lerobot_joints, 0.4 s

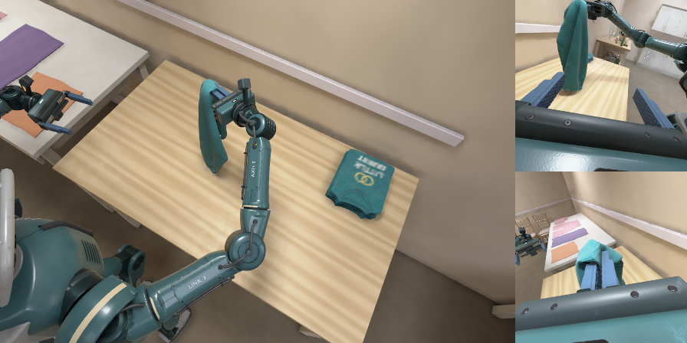R joints 86 32 -63 63 -45 52 -55, 651 -75 1214, 33 93 -17, 94 -33 1, 5. L joints 114 91 -121 104 -3 61 -94, 414 287 1105, 26 -96 -7, -96 -26 1, 110. Torso joints 382. Base. Camera 192 -465 1844, 41 21 -89, 51 -86 3
{"right_j1.pos": 86.5, "right_j2.pos": 32.4, "right_j3.pos": -63.4, "right_j4.pos": 62.7, "right_j5.pos": -45.4, "right_j6.pos": 52.3, "right_j7.pos": -55.2, "right_grip.pos": 5, "left_j1.pos": 114.4, "left_j2.pos": 90.9, "left_j3.pos": -120.8, "left_j4.pos": 104.5, "left_j5.pos": -3.2, "left_j6.pos": 60.8, "left_j7.pos": -94.2, "left_grip.pos": 100, "t1.pos": 381.9, "forward.pos": 0.0, "left.pos": 0.0, "turn_left.pos": 0.0}

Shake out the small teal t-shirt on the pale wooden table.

{"right_j1.pos": 84.0, "right_j2.pos": 30.9, "right_j3.pos": -63.5, "right_j4.pos": 59.4, "right_j5.pos": -45.5, "right_j6.pos": 55.3, "right_j7.pos": -59.2, "right_grip.pos": 6, "left_j1.pos": 114.6, "left_j2.pos": 89.3, "left_j3.pos": -119.7, "left_j4.pos": 104.7, "left_j5.pos": -9.2, "left_j6.pos": 58.7, "left_j7.pos": -89.3, "left_grip.pos": 100, "t1.pos": 381.9, "forward.pos": 0.0, "left.pos": 0.0, "turn_left.pos": 0.0}
